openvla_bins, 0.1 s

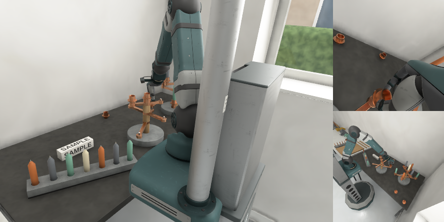R -79 -56 1203, -3 91 41, -29 -40 87, 13, tips 15 27 124, 16 64 125, 6 45 63. Base. Camera 1342, 7 -91 -40

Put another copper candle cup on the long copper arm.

128 130 129 128 128 128 0 128 128 128 128 128 128 128 128 128 128 128 128
